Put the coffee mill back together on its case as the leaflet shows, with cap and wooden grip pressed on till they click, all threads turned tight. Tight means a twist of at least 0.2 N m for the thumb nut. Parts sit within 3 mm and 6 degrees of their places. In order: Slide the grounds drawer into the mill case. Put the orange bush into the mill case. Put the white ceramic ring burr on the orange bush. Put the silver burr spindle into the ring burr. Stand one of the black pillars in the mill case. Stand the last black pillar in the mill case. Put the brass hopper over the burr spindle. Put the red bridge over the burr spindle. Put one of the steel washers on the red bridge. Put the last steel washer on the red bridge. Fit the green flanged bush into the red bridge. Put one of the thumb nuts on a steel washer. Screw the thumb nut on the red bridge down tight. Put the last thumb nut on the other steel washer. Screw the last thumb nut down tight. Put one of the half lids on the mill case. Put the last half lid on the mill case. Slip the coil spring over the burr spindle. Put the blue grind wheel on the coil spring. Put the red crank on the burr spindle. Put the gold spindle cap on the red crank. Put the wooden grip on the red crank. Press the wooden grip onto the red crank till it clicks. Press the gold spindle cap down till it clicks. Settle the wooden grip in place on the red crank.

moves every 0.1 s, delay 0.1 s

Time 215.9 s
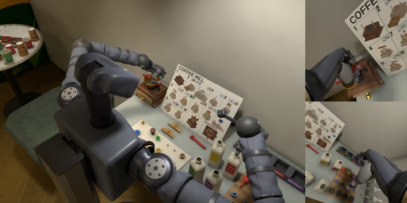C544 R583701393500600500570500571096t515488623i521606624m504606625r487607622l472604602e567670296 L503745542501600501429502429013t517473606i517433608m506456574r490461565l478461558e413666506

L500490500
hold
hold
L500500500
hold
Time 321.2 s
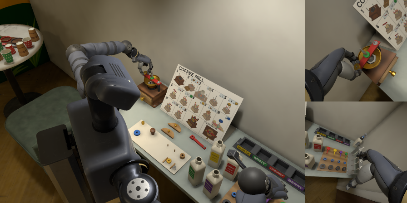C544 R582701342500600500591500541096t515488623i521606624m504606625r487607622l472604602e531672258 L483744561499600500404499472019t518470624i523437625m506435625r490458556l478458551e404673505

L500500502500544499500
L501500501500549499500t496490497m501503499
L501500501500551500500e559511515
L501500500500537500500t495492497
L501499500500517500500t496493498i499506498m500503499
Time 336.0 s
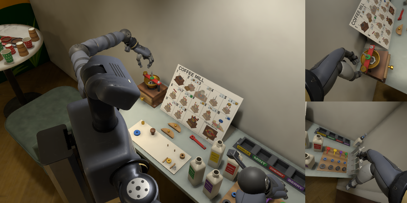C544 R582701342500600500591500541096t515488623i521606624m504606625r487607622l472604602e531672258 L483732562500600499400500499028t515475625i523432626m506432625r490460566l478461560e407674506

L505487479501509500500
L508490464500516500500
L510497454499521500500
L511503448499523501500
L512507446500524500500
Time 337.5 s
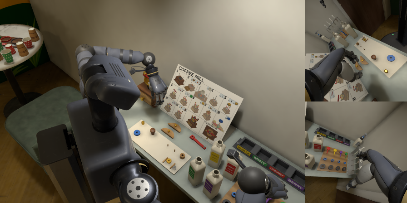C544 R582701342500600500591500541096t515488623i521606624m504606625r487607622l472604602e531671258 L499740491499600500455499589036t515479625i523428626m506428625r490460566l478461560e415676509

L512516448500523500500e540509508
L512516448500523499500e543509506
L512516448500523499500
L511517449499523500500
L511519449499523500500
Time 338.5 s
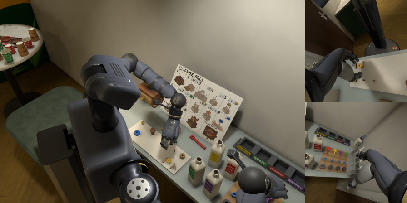C544 R582701342500600500591500541096t515488623i521606624m504606625r487607622l472604602e531672258 L512759436499600500538500592036t515479625i523428626m506428625r490460566l478461560e469689507

L504520481499509500500e523513485
L501518491
L500514497500501499500
hold
L500502500
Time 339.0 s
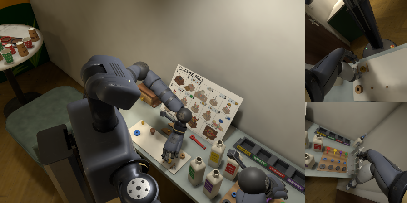C544 R582701342500600500591500541096t515488623i521606624m504606625r487607622l472604602e531672258 L514769427499600500551500586036t515479625i523428626m506428625r490460566l478461560e479696500

hold
hold
hold
L500503501
L500507500
L500514499
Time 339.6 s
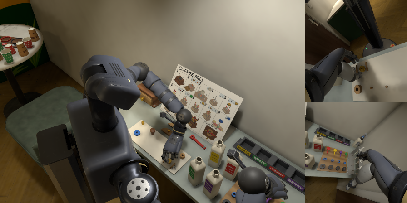C544 R582701342500600500591500541096t515488623i521606624m504606625r487607622l472604602e531672258 L515771427500600500551500586036t515479625i523428626m506428625r490460566l478461560e479696500

L501519499
L501519500
L500515500
L499510500
L500505500
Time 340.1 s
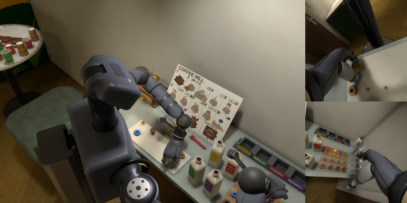C544 R582701342500600500591500541096t515488623i521606624m504606625r487607622l472604602e531672258 L515779427500600500551500586036t515479625i523428626m506428625r490460566l478461560e480701498

L500502500
hold
hold
Lt500493500i500505500m500504500
Li500506500m500505500
Lt500493500i500506500
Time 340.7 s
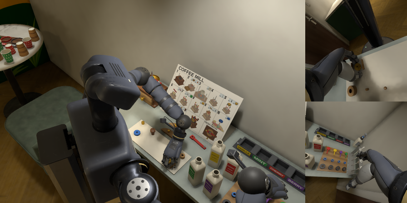C544 R582701342500600500591500541096t515488623i521606624m504606625r487607622l472604602e531672258 L515780427500600500551500586031t515476625i523430626m506430625r490460566l478461560e480702498

Lt500494500i500506500m500505500
Lt500495499i500506499m500505500
Lt500500499i500501499m500505500
Lt500495498i500503499m500501499
Lt501487497i499505499m500503498r500500498l501499498
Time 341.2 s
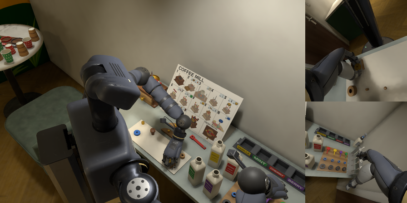C544 R582701342500600500591500541096t515488623i521606624m504606625r487607622l472604602e531672258 L515780427500600500551500586022t515472625i524436625m506436626r490460566l478461560e480702498

Lt502482495i499508498m500505497r500500497
Ll501499497
Li499509498m500507498r500500497
Lr500500497l500500498
Lm499507497r500500497l500500498
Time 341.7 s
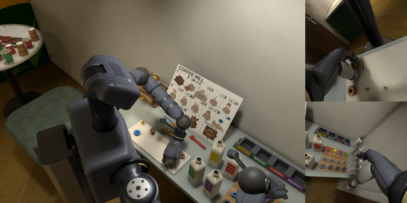C544 R582701342500600500591500541096t515488623i521606624m504606625r487607622l472604602e531672258 L515780427500600500551500586019t515469624i524436626m507435625r490459562l479460557e480702498

Lt502485496i498509497m499508497r500500497l500500498
Ll500499498
Lt502484495r500499497l500499498
L500497500t502483494l500499498
L500494501
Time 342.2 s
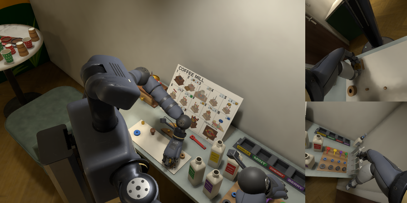C544 R582701342500600500591500541096t515488623i521606624m504606625r487607622l472604602e531672258 L515780427500600500551500586018t515469624i524437625m506436625r490459558l479459553e480702498

L500489503500498500500t502483495r499499498l500499498
L499485507500494500500e492489509
L498481516500487500500e480484516
L497478527500479500500e465482522
L496477537500471500500e452480525
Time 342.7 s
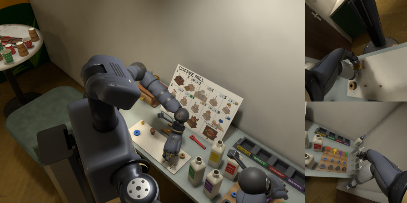C544 R582701342500600500591500541096t515488623i521606624m504606625r487607622l472604602e531672258 L514773432500600500539500592018t515469624i524437626m506435625r490458556l478458551e476697502

L496477542500467500500
L496478544500465500500
L496480544500465500500
L496481544500465500500
L496482545500465500500
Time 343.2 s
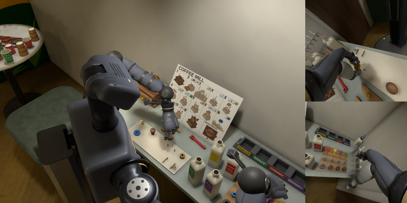C544 R582701342500600500591500541096t515488623i521606624m504606625r487607622l472604602e531672258 L512761455500600500478500597018t515469624i524437625m506435625r490458556l478458551e447687512

L496483545500465500500
L496484544500465501500
L496484544500465500500
L496484544500465500500
L496484544500465500500
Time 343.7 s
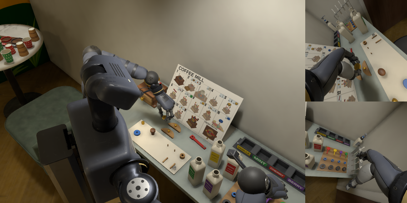C544 R582701342500600500591500541096t515488623i521606624m504606625r487607622l472604602e531672258 L510752479500600500423500563018t515469624i524437625m506435625r490458556l478458551e421679511

L496484544500465500500
L496485544500465500500
L496485544500465501500
L496485545500464501500
L496486545501464500500
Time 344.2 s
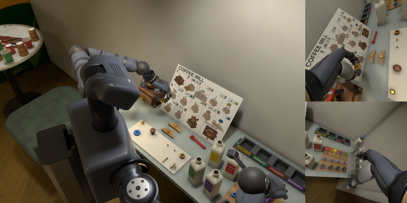C544 R582701342500600500591500541096t515488623i521606624m504606625r487607622l472604602e531672258 L507744503500600499400500503018t515469624i524437625m506435625r490458556l478458551e407674506

L497487544501465500500
L496488544500465500500
L497489544500464500500
L497491543500465501500
L497493539500469501500
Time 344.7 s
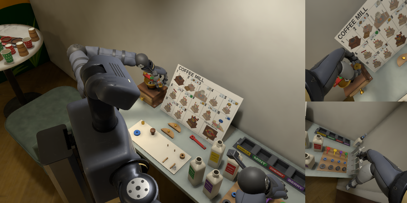C544 R582701342500600500591500541096t515488623i521606624m504606625r487607622l472604602e531672258 L505737526500600500419500441018t515469624i524437625m506435625r490458556l478458551e405673505

L497497533500473500500
L498502525501479500500
L498506519501485500500
L499510510500492500500
L500511503500497500500
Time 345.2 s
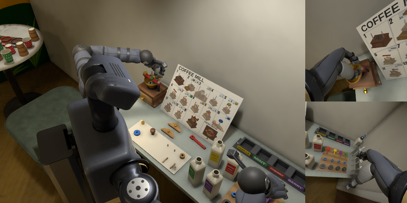C544 R582701342500600500591500541096t515488623i521606624m504606625r487607622l472604602e531672258 L503737541500600500448500414018t515469624i524437626m506435625r490458556l478458551e411674508

L500507500
hold
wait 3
L500500500
L500501500
L499503500499500501500
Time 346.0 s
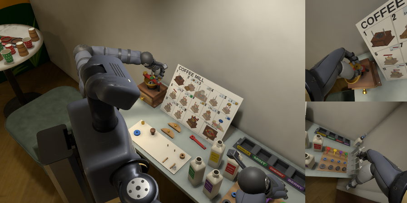C544 R582701342500600500591500541096t515488623i521606624m504606625r487607622l472604602e531672258 L503740541500600500449500414018t515469624i524437625m506435625r490458556l478458551e412675508

L499504500
L500506500499499500500
L500507499
L500507499
L500507499
